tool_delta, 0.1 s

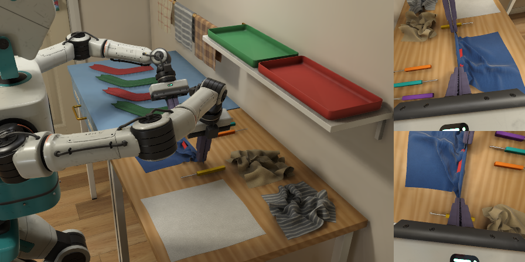R 16 742 1135, -11 96 25, 92 0 39, 2. L -56 741 1300, 26 75 -61, -92 0 -39, 2. Base. Camera 1554, 0 50 87, 100 0 0

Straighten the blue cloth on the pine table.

R494501498500498501498 L493499496500497499498 B500500500
